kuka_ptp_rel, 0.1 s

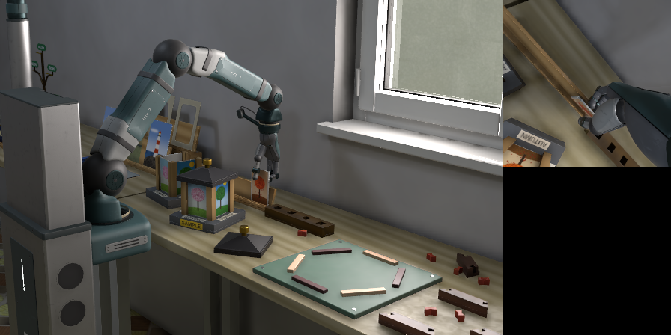R joints -2 32 87 62 -6, 564 30 100, -60 -8 -80, 79 11 -60, 9, tips 16 45 122, 23 67 97, 5 70 104. Torso joints 496. Base. Camera -761 -1630 710, 60 76 -26, 79 -62 1

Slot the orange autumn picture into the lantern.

GRIP(1.6)
